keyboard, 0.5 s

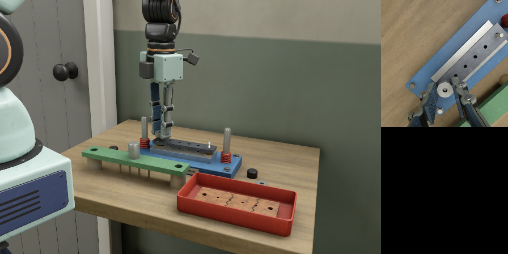R -64 270 804, 0 100 0, 63 0 -78, 27. Base. Camera 355, 1 31 95, 100 -3 0

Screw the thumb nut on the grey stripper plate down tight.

> d1 s3 e52 x26
